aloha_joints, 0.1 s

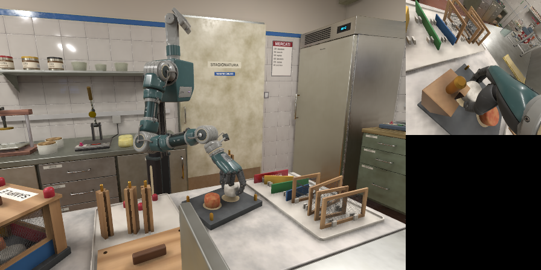R joints -2 19 9 105 12 -69 12, 485 -318 57, 0 0 -100, 96 -27 0, 50, tips 15 13 124, 24 78 125, 6 78 125, -10 41 58, -22 41 52. Torso joints 892. Base. Camera 717 -1018 406, -43 88 -19, 90 44 -2
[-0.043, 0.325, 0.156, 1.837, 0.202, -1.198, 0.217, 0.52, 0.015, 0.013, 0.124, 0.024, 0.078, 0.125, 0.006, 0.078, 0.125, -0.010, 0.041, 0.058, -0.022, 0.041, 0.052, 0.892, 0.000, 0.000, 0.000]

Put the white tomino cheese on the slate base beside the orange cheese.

[-0.048, 0.322, 0.155, 1.830, 0.200, -1.183, 0.216, 0.37, 0.016, 0.021, 0.123, 0.024, 0.076, 0.125, 0.006, 0.073, 0.124, -0.010, 0.041, 0.058, -0.021, 0.041, 0.052, 0.892, 0.000, 0.000, 0.000]
